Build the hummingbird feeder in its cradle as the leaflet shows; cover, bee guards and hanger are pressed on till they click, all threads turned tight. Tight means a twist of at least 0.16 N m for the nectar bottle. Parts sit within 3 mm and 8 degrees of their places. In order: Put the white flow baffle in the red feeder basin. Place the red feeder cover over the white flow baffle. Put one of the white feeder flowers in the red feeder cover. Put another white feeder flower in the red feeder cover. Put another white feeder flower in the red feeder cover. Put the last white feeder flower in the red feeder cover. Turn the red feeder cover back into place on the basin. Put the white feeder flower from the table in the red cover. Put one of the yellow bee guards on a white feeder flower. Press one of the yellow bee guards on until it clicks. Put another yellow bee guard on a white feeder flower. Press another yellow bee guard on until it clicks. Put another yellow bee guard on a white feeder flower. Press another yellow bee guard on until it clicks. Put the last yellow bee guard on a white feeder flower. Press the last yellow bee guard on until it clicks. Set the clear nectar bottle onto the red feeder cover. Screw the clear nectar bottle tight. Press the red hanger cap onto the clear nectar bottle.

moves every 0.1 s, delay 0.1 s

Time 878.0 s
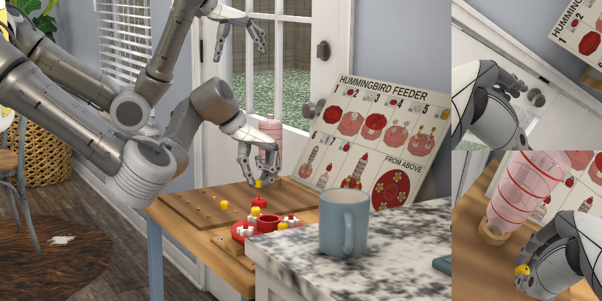C514 R516614627500600500596500527010t516537634i525563635m506563635r489544567e457584542 L507549697512595530403518483104t509510633i525388635m506387635r489387631e436580676

R506481453500483500500t500509497r500501497e498477448
R506486448500482500500t500510497r500501497
R506490448500482500500t500510497r500501497
R506493448500482501500t500510497
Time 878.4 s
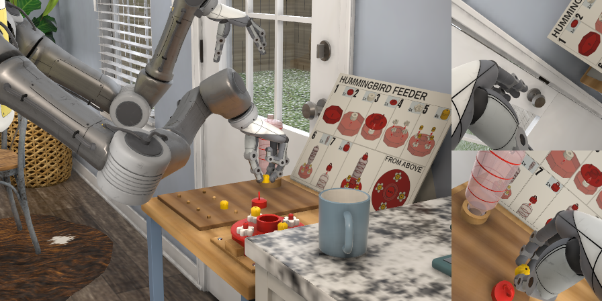C514 R519607608501600500586499550010t516537634i525563635m506563635r489545563e457575521 L507549696512595530403518483104t509510633i525388635m506387635r489387631e436580676

R507494448500482501500t500510497r500501498
R507495447501482500500t500510497
R507496446501482500500t500510497r500502499
R507497447500482500500t500510497
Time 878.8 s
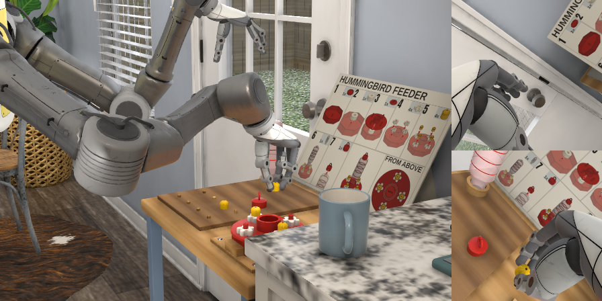C514 R523605587501600500570499571010t516537634i525563635m506563635r489546561e451565501 L507549696512595530403518483104t509510633i525388635m506387635r489387631e436580676

R507498448500482501500t499509497
R506499453500482501500t499509497
R505498459500483500500t499509497
R504498471500486500500t499510497
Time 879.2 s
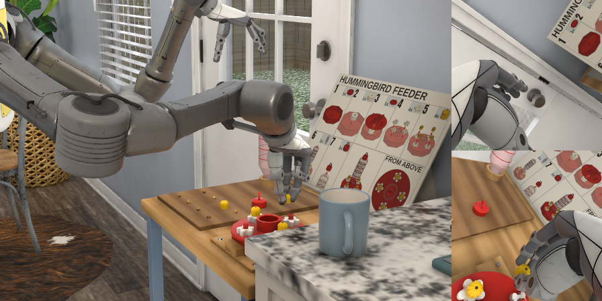C514 R526605566500600500549500587010t516537633i525563635m506563635r489547560e446555490 L507549696512595530403518483104t509510633i525388635m506387635r489387631e436580676

R502498481500490500500t499510497
R500498491500494500500t499510497
Rt499509497
Rt499509497
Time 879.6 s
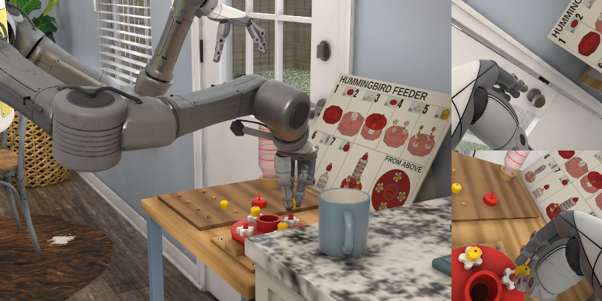C514 R527605559501600501538499593010t516537633i525563635m506563635r489547560e446552488 L507549696512595530403518483104t509510633i525388635m506387635r489387631e436580676

Rt499509498
Rt499509498
Rt499510498
R499502501t499510497
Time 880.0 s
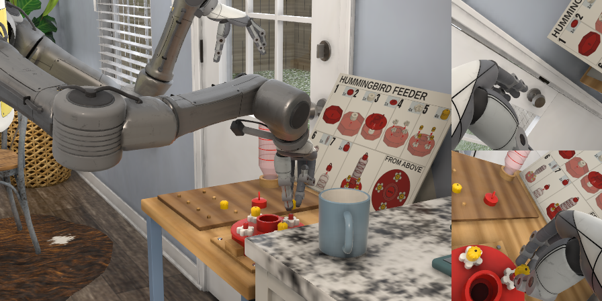C514 R527605559500600501538499593010t516537634i525563635m506563635r489547560e446552488 L507549696512595530403518483104t509510633i525388635m506387635r489387631e436580676

R499506501499500501500t499510497
R499509501t498510497
R499507501t498510497i499494498
R499504500t498510497
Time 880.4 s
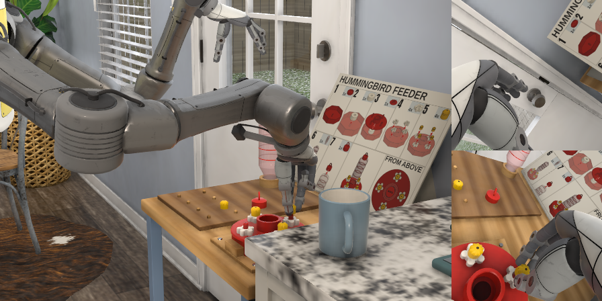C514 R528608559499600500538500593010t516537634i525563635m506563635r489547560e446553489 L507549696512595530403518483104t509510633i525388635m506387635r489387631e436580676

R498502500t498510497
R498503500t498510497
R499503501t498510497
R499502501t498510497
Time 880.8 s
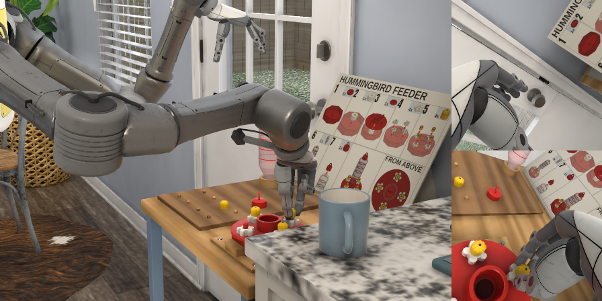C514 R527610559499600500538500593010t516537634i526563635m506563635r489547560e446554489 L507549696512595530403518483104t509510633i525388635m506387635r489387631e436580676

R499501501t498510497m501497499
Rt498510497
Rt498510497
Rt498510497
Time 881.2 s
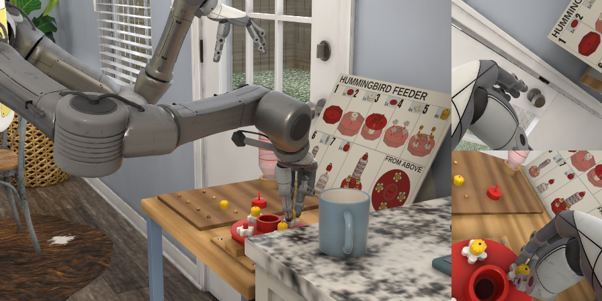C514 R528610559500600500538500593010t516537634i526563635m507563635r489547560e446554489 L507549696512595530403518483104t509510633i525388635m506387635r489387631e436580676

Rt499505498i499497499m500498499
R498499500t500501500i500499500m500499500
Rt500499500i500501500m500501500
R499499501
R499499501t500499500i500501500m500501500
Ri500501500m500502500
Rt499496500i500505500m500505500
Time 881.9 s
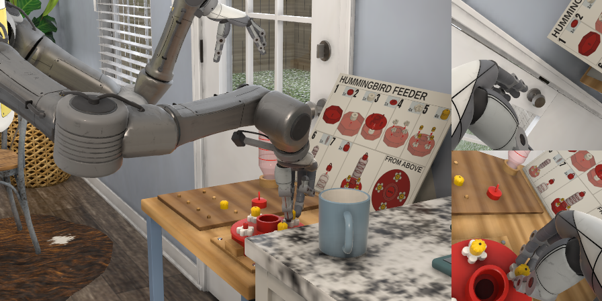C514 R528610559499600500538500593013t516535634i526564635m507564635r489547560e446554489 L507549696512595530403518483104t509510633i525388635m506387635r489387631e436580676

R499497501t499492500i500509500m500510500r500498505
R499494501t498490500i500511500m500511500r500497507
R499491501t499494500r500497507
R499489502r500499506
